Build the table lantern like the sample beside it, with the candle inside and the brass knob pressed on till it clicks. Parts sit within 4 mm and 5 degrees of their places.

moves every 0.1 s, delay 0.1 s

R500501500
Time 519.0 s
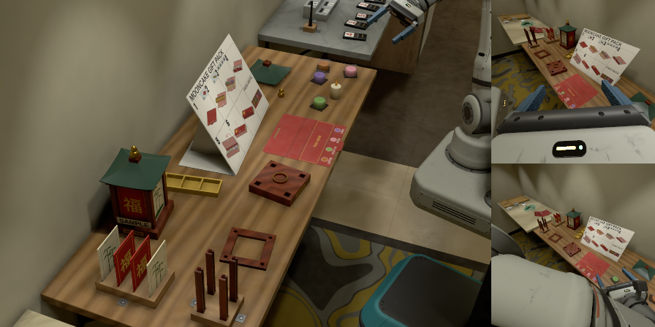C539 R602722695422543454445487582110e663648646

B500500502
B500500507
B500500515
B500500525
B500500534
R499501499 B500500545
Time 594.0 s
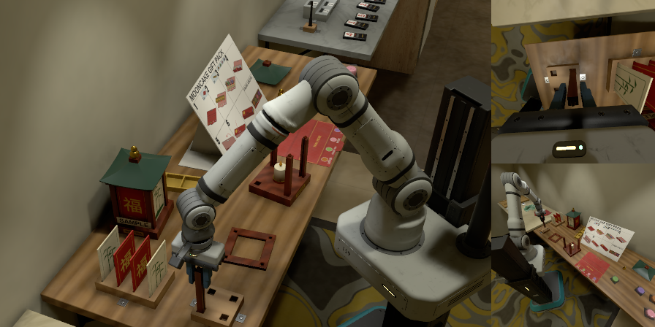C539 R473778486498600499407499536017e540662514

hold
hold
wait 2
R500491500
R501480502
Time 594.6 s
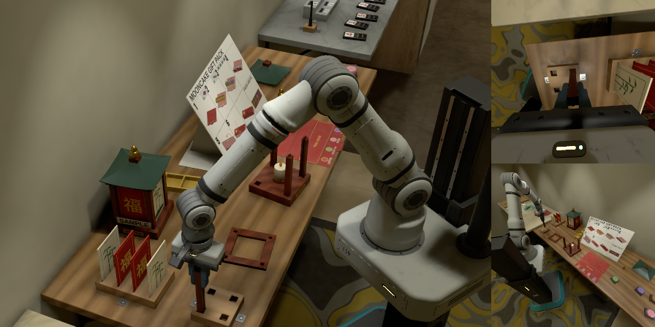C539 R473778486499600499407499536015e540661514

R504473511499500501500
R506472522499500503500
R509474536498501507500
R511477545497502512500
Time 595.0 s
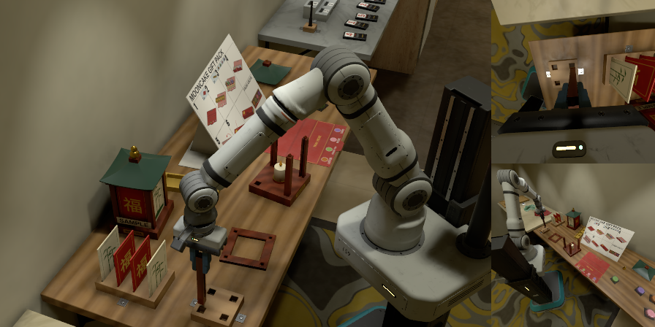C539 R475766492495600497407496537015e551654521

R512480550497502515500
R511483551499502516500
R511486552501502516500
R512487553502503515500
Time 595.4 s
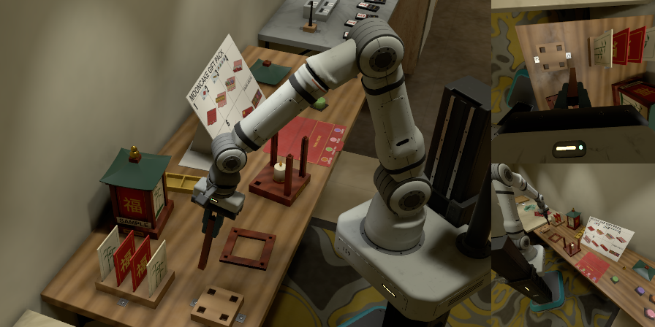C539 R479757514473596494411477540015e570646531

R513488554503503512500
R514490554505503507500
R515494555506503503500
R516497556506503500500
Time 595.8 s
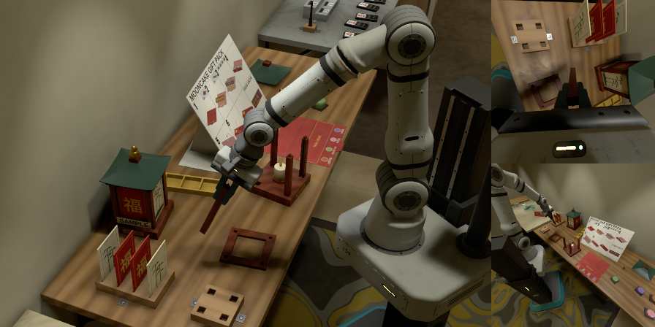C539 R484752537458591500417462542015e583644536

R516500556506503498500
R516503556505503496500
R518506555504504491500
R519509555502504487500
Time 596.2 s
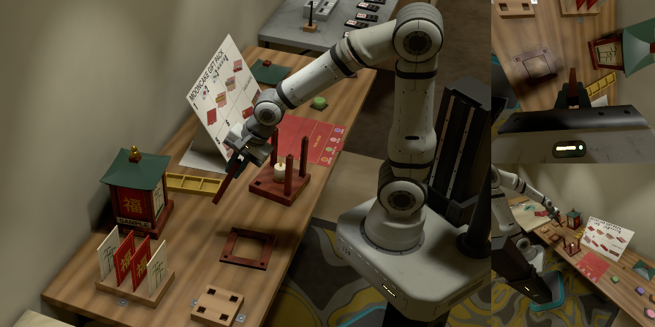C539 R491752561462592508418462543015e584644538

R519511554499503484500
R519513554497502483500
R520515553495502483500
R519517551494502484500
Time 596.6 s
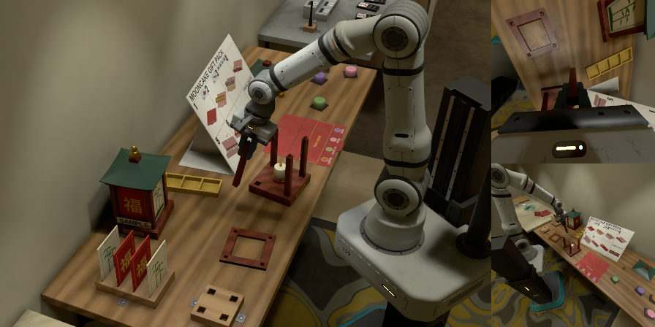C539 R499756584483598507413482546015e573646547

R517520548494502488500
R515524543496502491500
R510524528498501495500
R504522512
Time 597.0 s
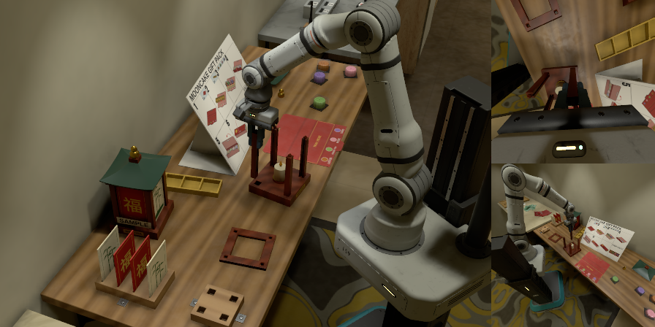C539 R506765604499600500413499549015e563651560

R501514503
hold
hold
hold
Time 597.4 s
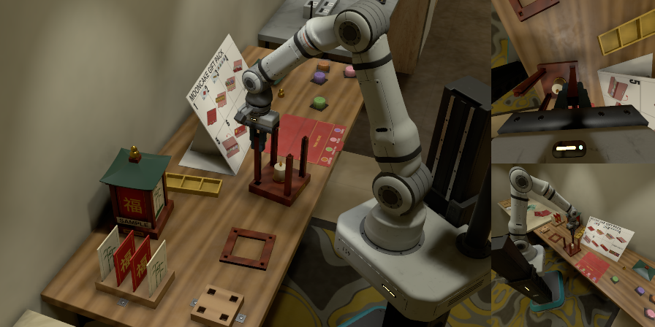C539 R506769605500600500413500549015e562652561

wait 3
R500503498
R501505497
R501506498
R501507500
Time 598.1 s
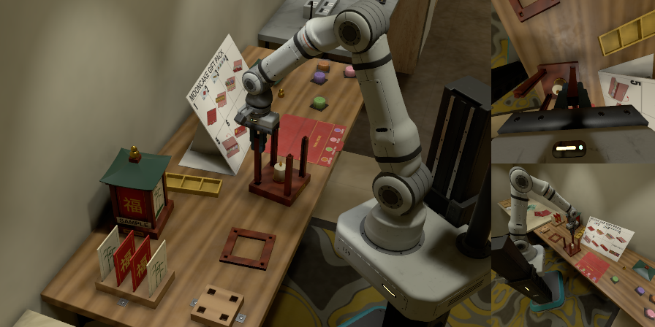C539 R507770604500600500413500549015e561652561

R500509500
R500510500
R500512500
R500513500
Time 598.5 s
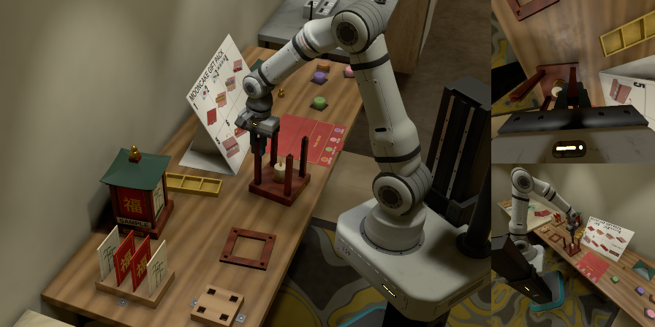C539 R507774605500600500413499549015e559653563

R500511500
R500509499
hold
hold
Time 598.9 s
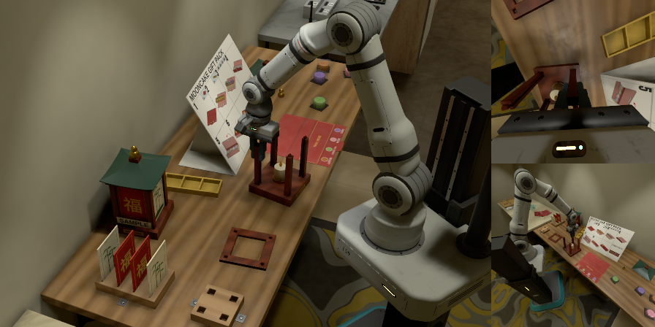C539 R507777605500600501413499549015e558654564

R501503500499500500515
hold
hold
hold
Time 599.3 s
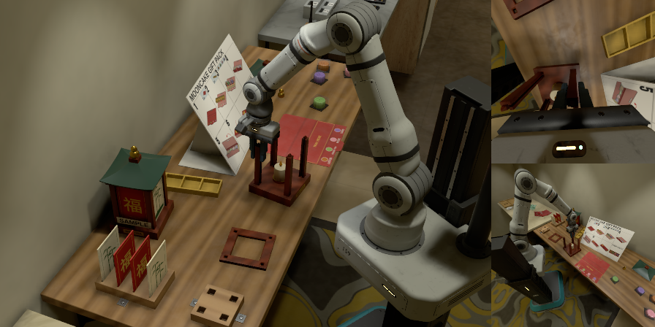C539 R507778605500600500413500549029e558655564

hold
hold
hold
hold
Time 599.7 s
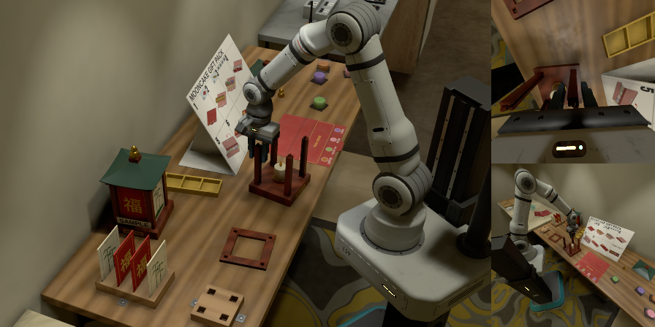C539 R507778605500600500413500549030e558655564

R500490500
R499477500
R499465500
R498461498501500501500
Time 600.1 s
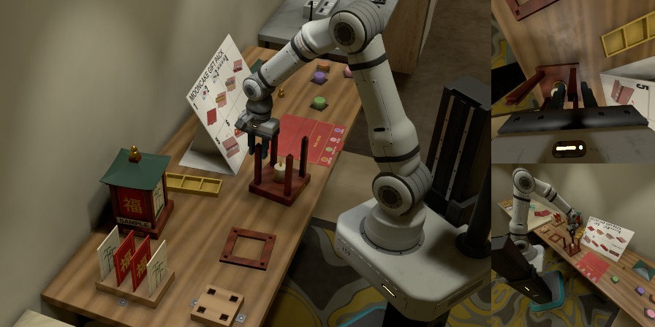C539 R507771604500600500413500549030e562652561

R490468489502500502500
R481480477503499504500
R471490468504499507500
R466495463506498511500
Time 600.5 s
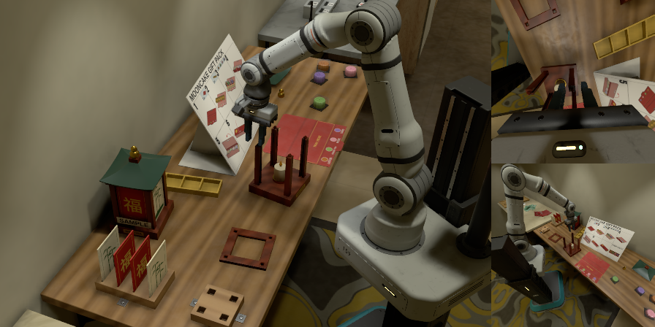C539 R501759598495600503413494549030e567648552

R463498460507498515500
R462500460506498517500
R462502459504497516500
R462502459502497515500
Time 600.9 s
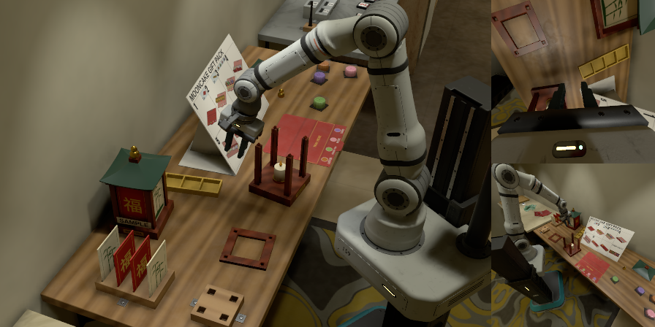C539 R486758580474596511415471545030e569647545

R463502458500497512500
R465502458498497508500
R465503457497497504500
R465503457496497502500
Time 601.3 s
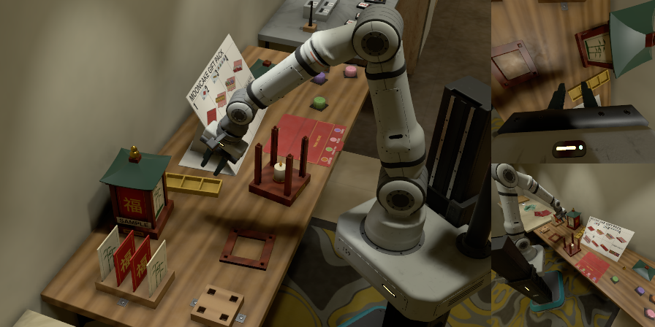C539 R471758562460591509419460542030e564648541

R467503457496497499500
R468503457496497497500
R468504457496497492500
R469504458496498488500
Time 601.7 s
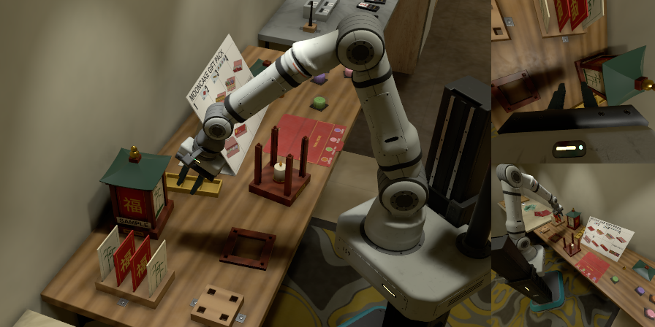C539 R457758543462593503416464540030e552652537

R470504458497498485500
R471504458499498483500
R471506459500498483500
R471509460500498485500
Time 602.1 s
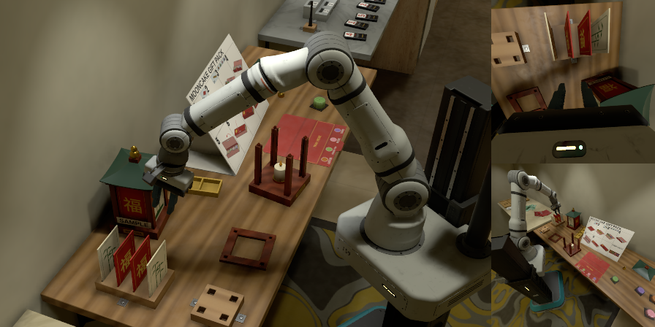C539 R444760525485599500409486538030e533664530

R474513464500498489500
R478517470500499493500
R487520482500499497500
R495519493
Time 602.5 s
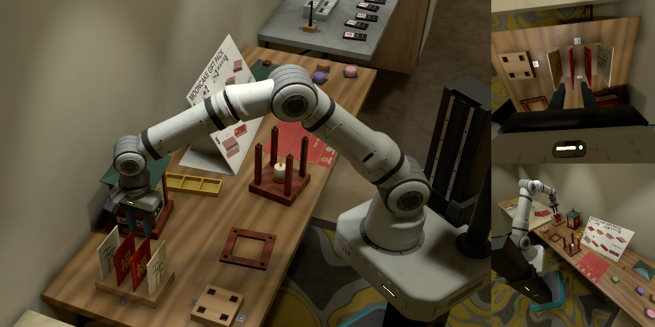C539 R434766510500600500407500536030e519677524

R500512499
hold
hold
hold
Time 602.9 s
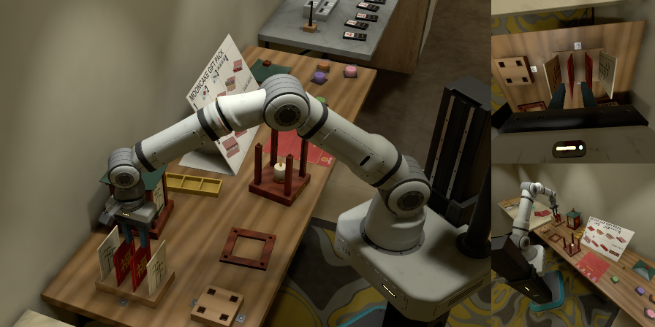C539 R434770509500600500407500536030e519678523

hold
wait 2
R503507499500501501492
R506514498
R504519498500500501500
